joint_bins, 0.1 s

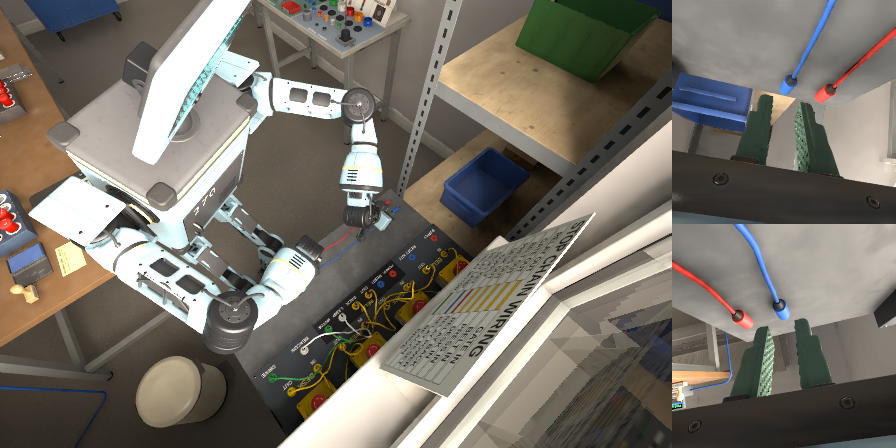R joints 106 10 -120 97 96 -104 25, 341 -161 48, -28 -68 -67, 91 -40 3, 20. L joints 112 24 -125 92 56 -93 -33, 541 285 53, 28 68 -68, -93 38 -1, 20. Torso joints 431. Base. Camera 645 -311 983, -23 44 -87, 90 44 -1

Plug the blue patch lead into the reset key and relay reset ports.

127 127 128 126 129 127 127 46 127 128 127 127 127 128 127 47 128 128 128 128
